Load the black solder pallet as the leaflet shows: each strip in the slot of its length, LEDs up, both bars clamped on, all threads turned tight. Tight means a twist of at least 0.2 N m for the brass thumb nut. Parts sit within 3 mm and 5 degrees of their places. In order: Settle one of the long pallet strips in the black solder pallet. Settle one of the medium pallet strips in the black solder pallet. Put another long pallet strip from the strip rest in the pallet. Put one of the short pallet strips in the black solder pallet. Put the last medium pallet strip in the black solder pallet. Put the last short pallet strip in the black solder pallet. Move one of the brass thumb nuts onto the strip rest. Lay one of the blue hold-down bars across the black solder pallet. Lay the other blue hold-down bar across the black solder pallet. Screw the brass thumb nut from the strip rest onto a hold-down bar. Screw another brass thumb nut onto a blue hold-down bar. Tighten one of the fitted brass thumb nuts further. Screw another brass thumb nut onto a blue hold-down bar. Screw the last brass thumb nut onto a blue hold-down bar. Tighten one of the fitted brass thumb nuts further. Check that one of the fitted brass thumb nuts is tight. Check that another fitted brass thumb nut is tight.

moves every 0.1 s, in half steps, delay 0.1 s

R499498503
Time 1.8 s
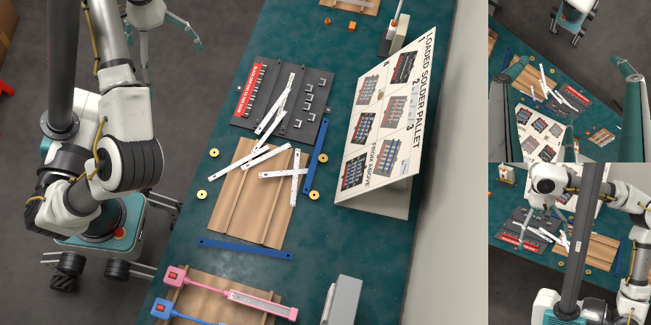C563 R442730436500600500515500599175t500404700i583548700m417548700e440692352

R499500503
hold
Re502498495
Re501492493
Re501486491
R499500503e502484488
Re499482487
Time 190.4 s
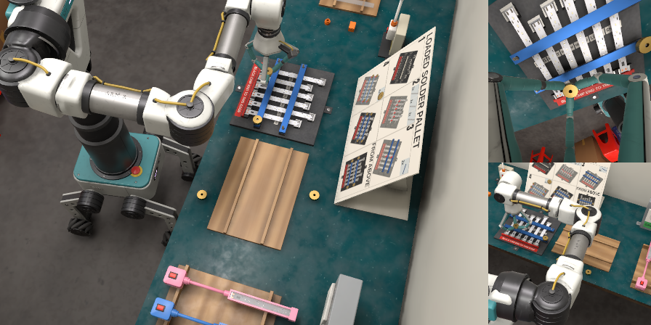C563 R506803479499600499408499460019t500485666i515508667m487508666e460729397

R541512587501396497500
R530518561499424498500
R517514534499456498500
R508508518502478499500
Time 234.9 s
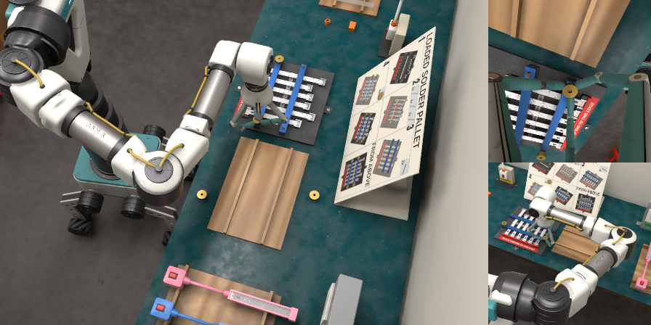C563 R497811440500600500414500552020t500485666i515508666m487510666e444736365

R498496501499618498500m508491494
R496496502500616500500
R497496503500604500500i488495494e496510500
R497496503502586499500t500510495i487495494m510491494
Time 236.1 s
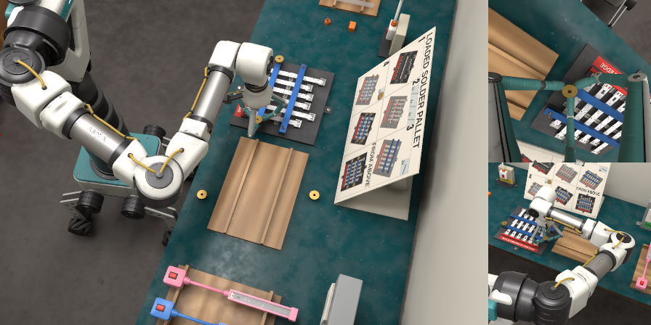C563 R497811440500600500525500597019t500484666i515507666m488509666e443742366

hold
Rm512487491
R497496503500504500500
R497496503500524500500
R497496503500546500500
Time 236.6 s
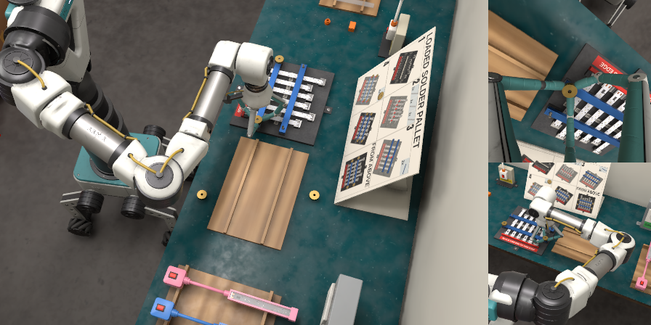C563 R497811440500600500526500597019t500484666i514507666m488509666e443742366

R497496503500564500500
R497496503500568500500e500506500
R497496503499552498500
hold
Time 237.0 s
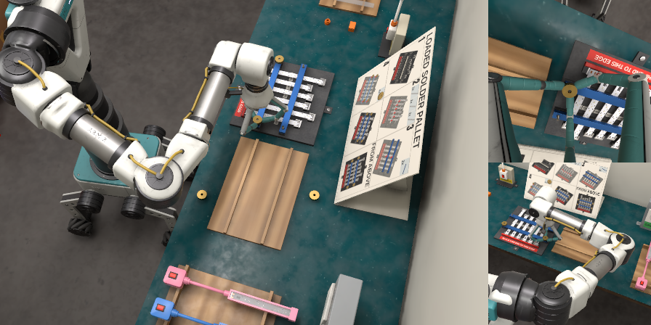C563 R497811440500600500552500585019t500484666i515507666m487508666e443743366

Ri483494491m513491492
hold
hold
Rm514493492
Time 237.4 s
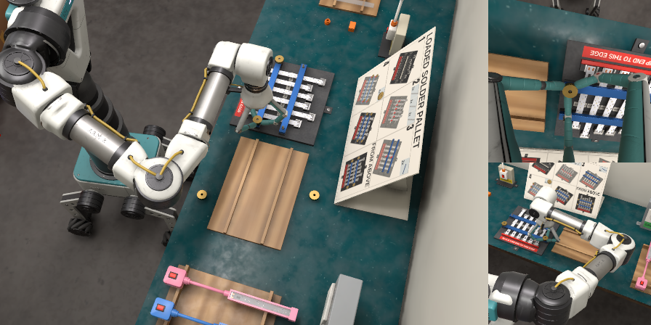C563 R497811440501600500562500578018t500485666i515507666m486504666e443743366

R498496505498506501500
R498496505500530500500
R498496505500552500500
R498496505500550500500
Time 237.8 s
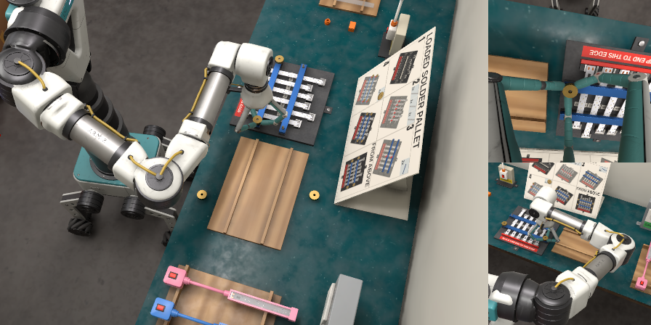C563 R497811440500600500566500575018t500485666i515507666m486505666e443743366

hold
Rm514493492
hold
hold
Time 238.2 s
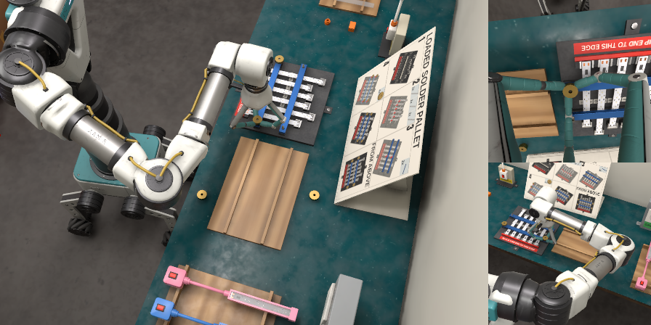C563 R497811440500600500580500560018t500485666i515507666m487506666e443745366

hold
R500496506500530500500
R500496506500554500500
R499496507500552500500i481495490m514493492
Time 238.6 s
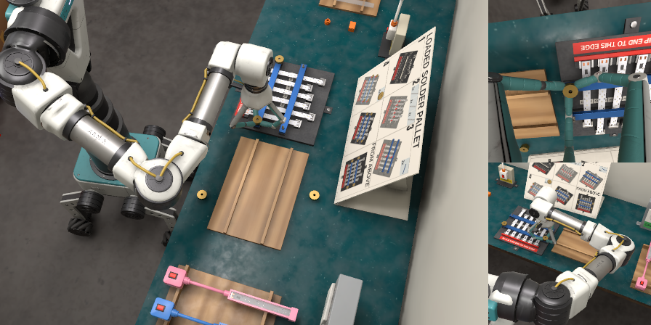C563 R497811440500600500582500557018t500485665i516507666m487506666e442745366

R500496506497534499500
hold
hold
R500496506
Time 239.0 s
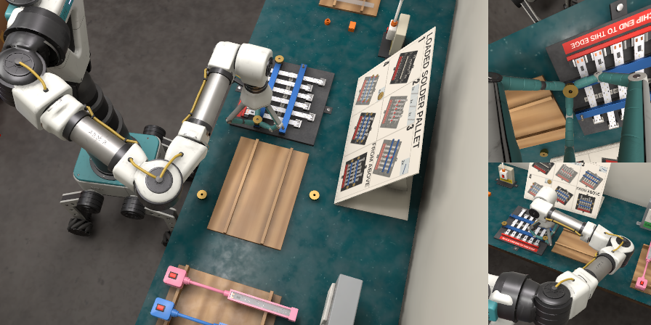C563 R497811440501600500593500537018t500485665i516506666m487507666e442746366

hold
R500496506500506500500
R500496506500530500500t500512494i481497490
R500496506500552500500
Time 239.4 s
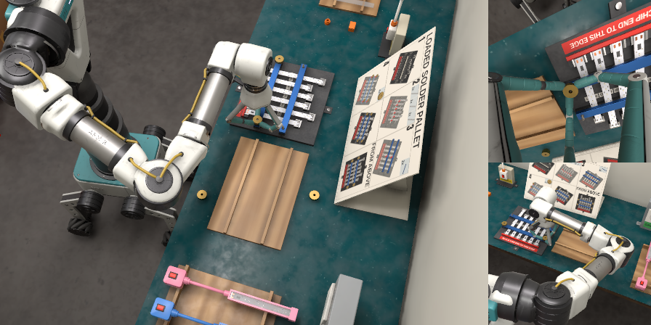C563 R497811440501600500594499535018t500485665i516506666m487507666e442746366

R500496506500550500500e501502502
hold
hold
hold
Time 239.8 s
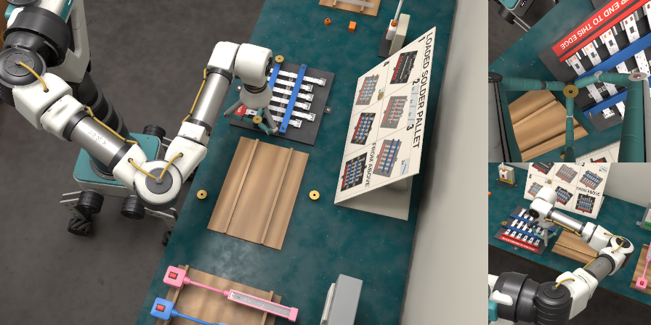C563 R496811440501600500599499513018t500485666i516506666m488508666e442747366

hold
Ri479497489
R503496507498506501500
R503496507498530501500
R503496507500554500500
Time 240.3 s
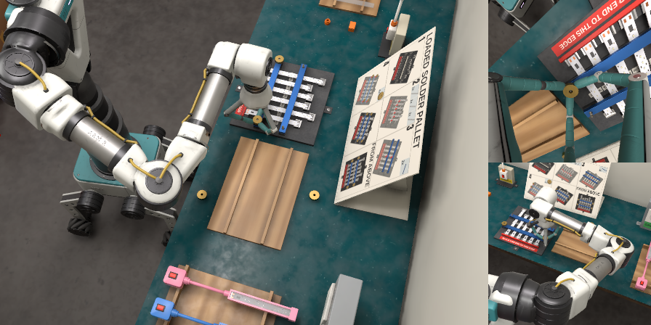C563 R496811440500600500599500511018t500485666i516507666m488508666e442747366

R502496506500552500500
hold
R502496506
hold
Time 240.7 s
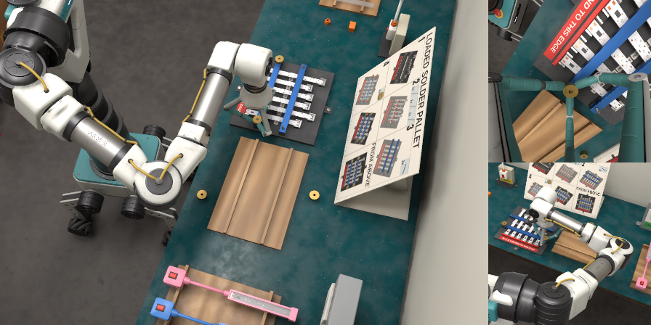C563 R496811440500600500599500487018t500485666i515507666m487508666e442748367

hold
Ri482498490m515489491
R502496499500506500500
R502496499500530500500
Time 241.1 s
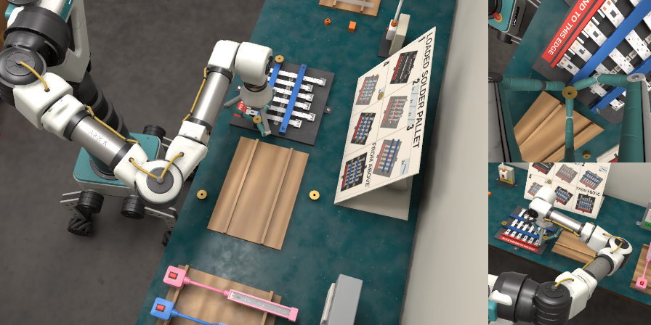C563 R496811440500600500599500485018t500485666i513507665m485508666e442748367

R502496499500552500500
R502496499500550500500
hold
R500496500500516500500i482500491m514487491
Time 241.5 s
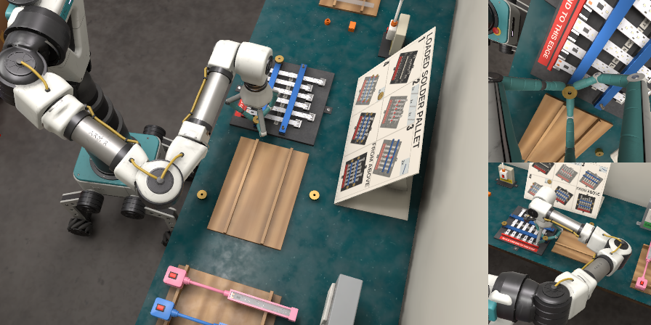C563 R497811440500600500594500466018t500486666i513506665m486510666e442750368

hold
hold
Ri481501491m513485490
R502496499500506500500
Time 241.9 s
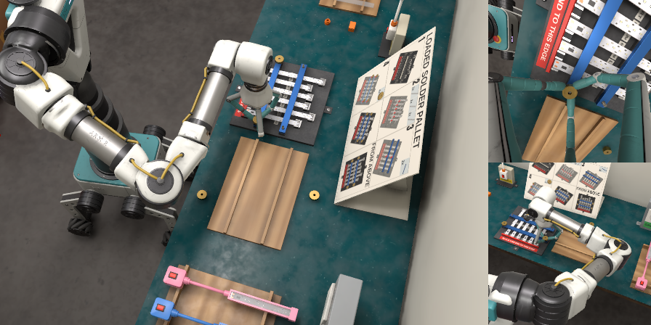C563 R497811440500600500592500460018t500486666i513505665m486511666e442750368

R502496499500530500500
R502496499500554500500i481502491m513484490
R499496498500552500500
R499496498
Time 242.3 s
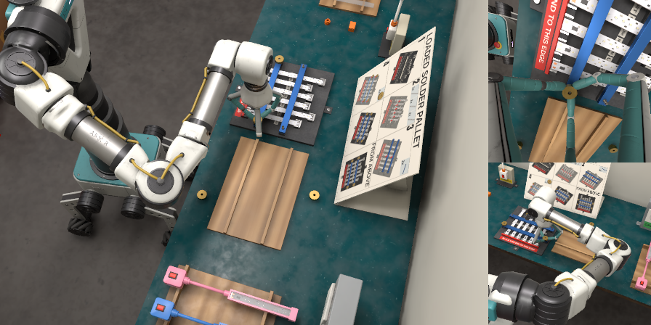C563 R497811441500600500586500450018t500486666i513506665m486511667e442751368

hold
Rt500510495i481503492m512482490
hold
hold
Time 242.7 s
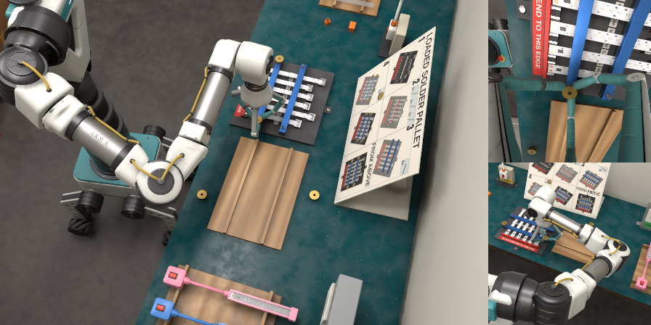C563 R497811441500600500579500438018t500486666i513505665m486511667e442752368

Rt500508496i488498494m510486493
Rt500503498i495501498m504495498
Rt500499500i500501500m500500501
Ri500502500m499500500
Rt500499500i500502500m498500500
Rt500498499i500502499m497500499
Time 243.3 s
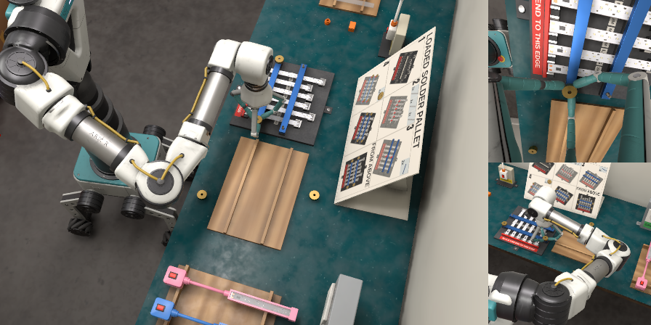C563 R497810440500600500578500438022t500483666i516505666m486512667e442752368

Rt500494500i504505500m494502500
Rt500492500i506507500m494502500
Rt500494501i505505501m496500500
Ri502502501m498499500
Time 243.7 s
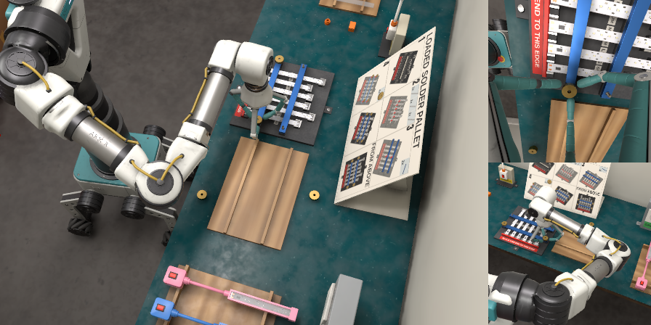C563 R497810440500600500578500437036t500476666i521512666m479514667e441752368

Rt500500501
Ri500500501
R499494503
R499478503
R495462498500494500500e503476492
R478458474500468500500
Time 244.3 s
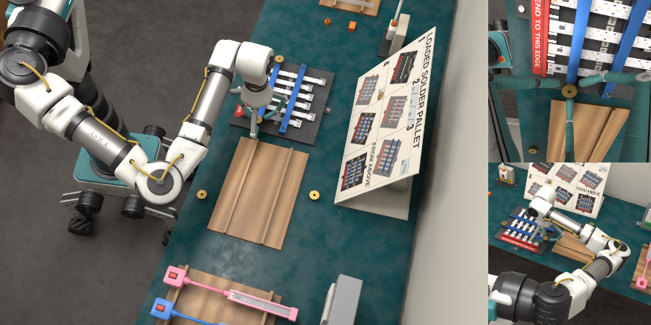C563 R497810440500600500578500437038t500475667i522513667m478513667e442751368

R457462444500434500500
R438476415498404501500
R427486398498384501500
R419492391498374501500
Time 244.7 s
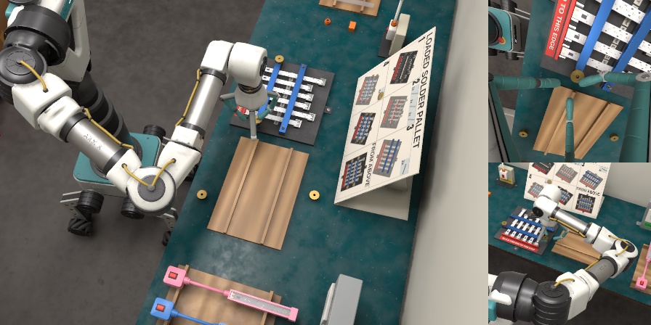C563 R492804433500600500592500461038t500475667i522513667m478513667e437747360

R417496390500368500500
R416496388498366501500e385464403
R416498388498366501500
R416498388498366501500
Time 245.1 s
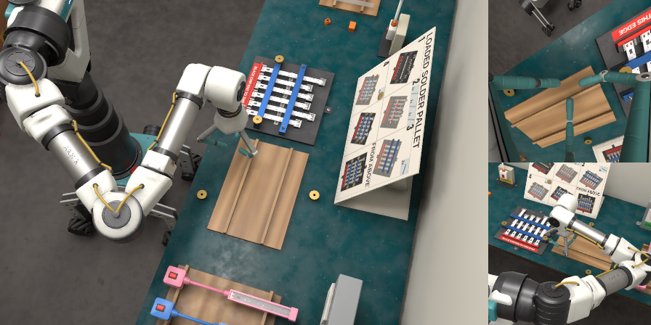C563 R479804415501600500595499530038t500475667i522513667m478513667e422743344

R417500390499366503500
R420502393499370503500
R426506401498380501500
R442514424498408501500
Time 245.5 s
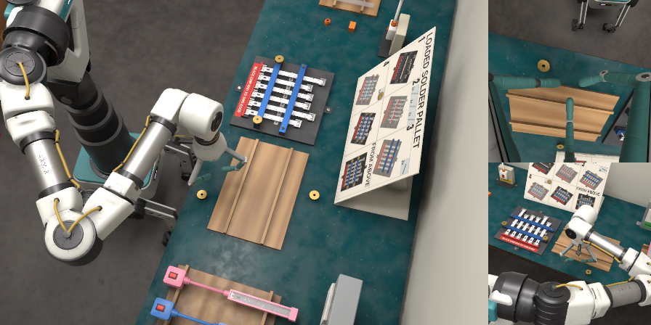C563 R466804397501600500551499586038t500475667i522513667m478513667e401737332

R462522451498438501500
R479520476498466501500
hold
hold
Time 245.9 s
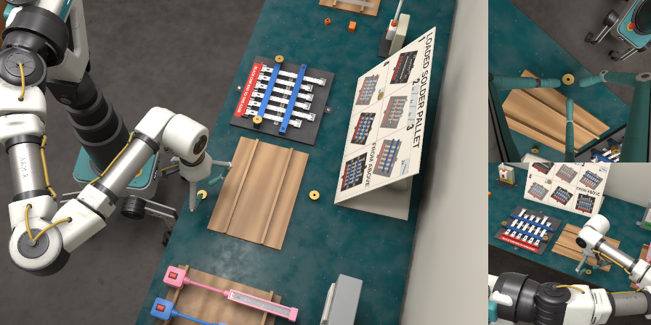C563 R459807387500600500512500599038t500475667i522513667m478513667e389734328

hold
hold
hold
R498510501500498500500
R498524501
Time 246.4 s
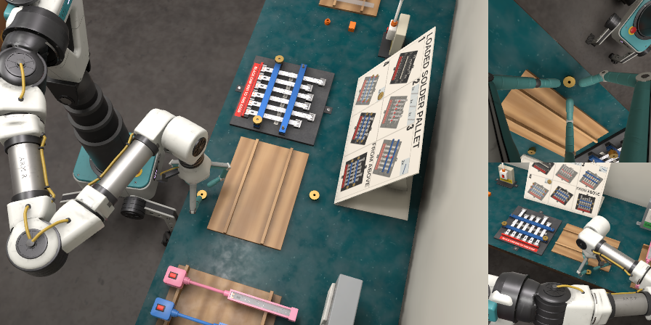C563 R459808386500600500509500600038t500475667i522513667m478513667e388734328

R497536499
R498540501
R498536501
R499530503
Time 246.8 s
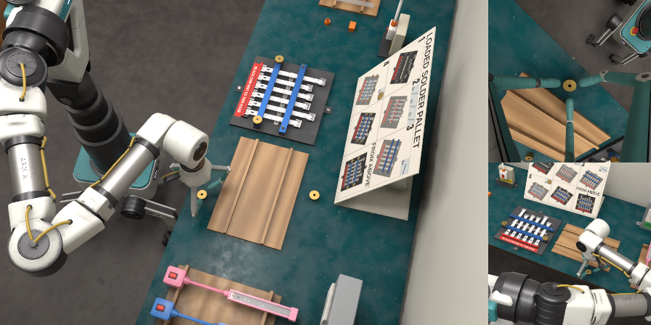C563 R459813386500600500508500600038t500475667i522513667m478513667e388735328

R499520503
hold
hold
hold
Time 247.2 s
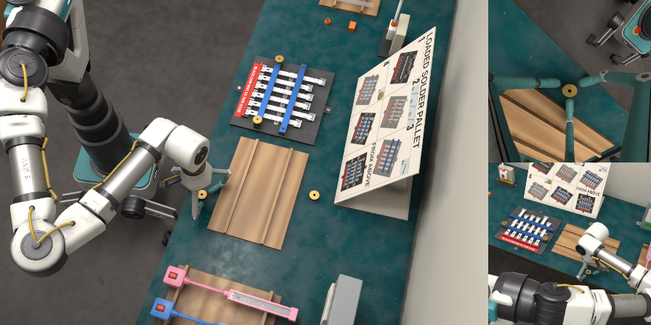C563 R458817386500600500508500600038t500475667i522513667m478513667e388737328

hold
Rt500503500i498499500m502499500
Rt500505500i496498500m504497500
Rt500505500i496498500
Rt500505500i496498500m504498500
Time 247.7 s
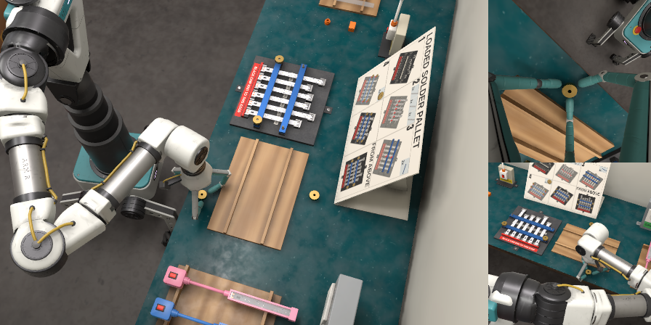C563 R458817386500600500508500600033t500478667i520511667m480512667e388737328

Rt500505500i496498500m504498500
Rt500505500i496498500m504498500
Rt500499500i499500500m504498500
Rt500503498i496498498m503498498
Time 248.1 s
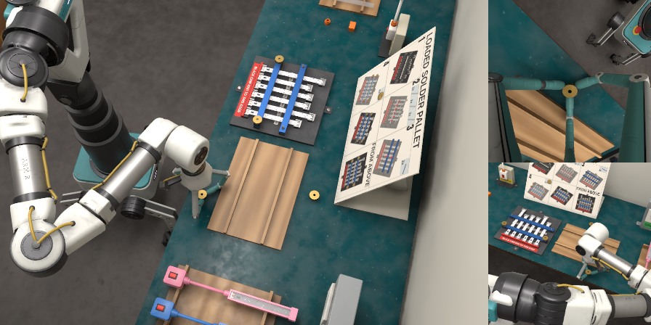C563 R458817386500600500508500600022t500484668i516509668m485509668e388737328

Rt500507495i492495495m507495495
hold
Rt500506497
hold
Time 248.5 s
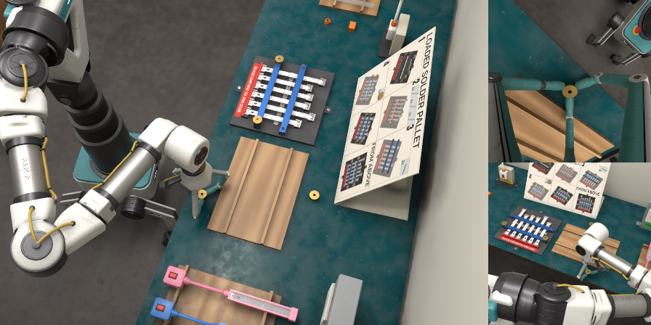C563 R458817386500600500508500600020t500485666i515509667m486508667e388737328

hold
R498478501
R501458502500496500500
R511432511500484500500
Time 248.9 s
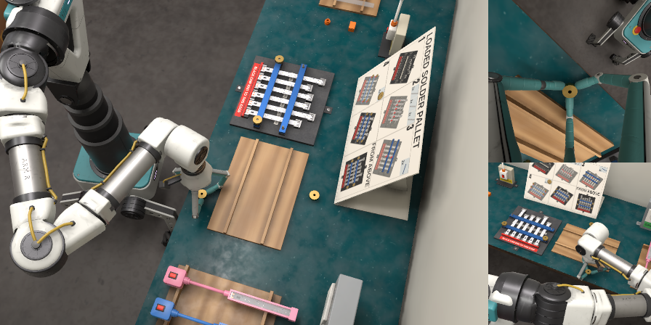C563 R459816386500600500508500600020t500484666i515509667m486508666e388737328

R526420526501466502500e536478504
R554430551500432500500
R578452571498400501500
R595474586498378501500
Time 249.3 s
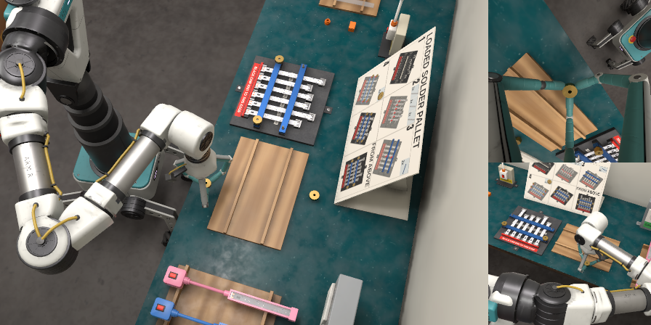C563 R464805390500600500485500599020t500484666i515509667m486508666e393734329

R602486594500368500500i493495496m507496496
R606492597500364500500t500507497i492494496m509495496e627512570
R606496597499364498500t500508496i490494495m510494495e621506575
R606496597499362498500m510494494e614500580
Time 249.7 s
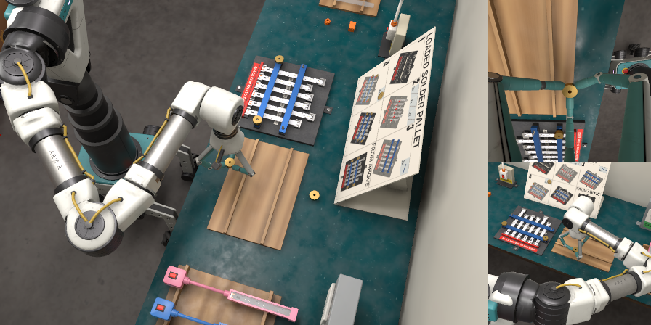C563 R480803404499600500424499565020t500485666i515508667m486509666e414737338

R606498597499362498500e607500585
R606496597501362497500t500508496e601496590
R606496597501364497500e593494591
R602498594501368497500e588490595
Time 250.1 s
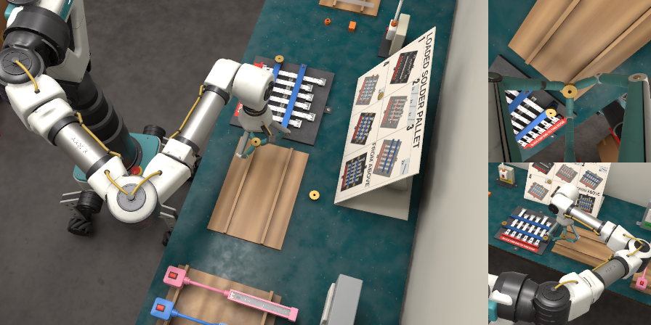C563 R498803419499600500400499495020t500485666i515508666m486508666e433737352

R593502587499376498500
R574510569499400498500
R551516548499430498500
R527514528501460497500
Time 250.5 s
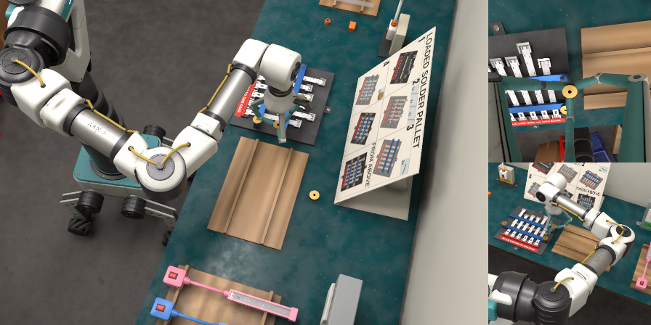C563 R512804432499600500423499437020t500485666i515508666m486508666e446735367

hold
R502502506
hold
hold
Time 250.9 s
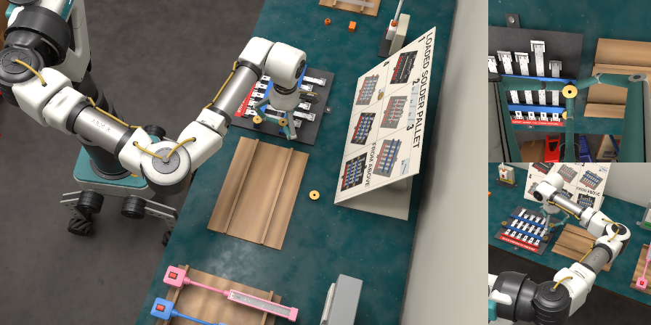C563 R515806435500600500431500428020t500485666i515508666m486508666e448736371

hold
R498504501500496500500
R498510501500494500500
R498514501
R498514501
hold
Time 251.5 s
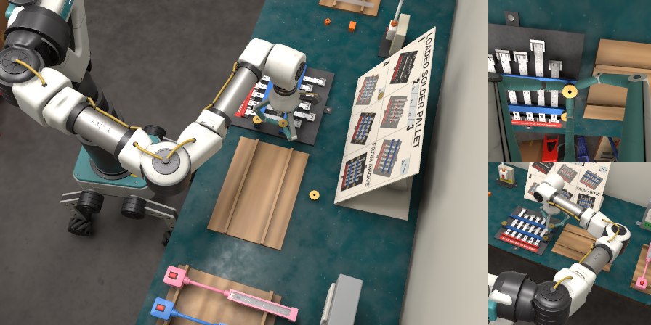C563 R515807434500600500433500426020t500485666i515508666m486508666e448737371

R499504503
hold
hold
hold
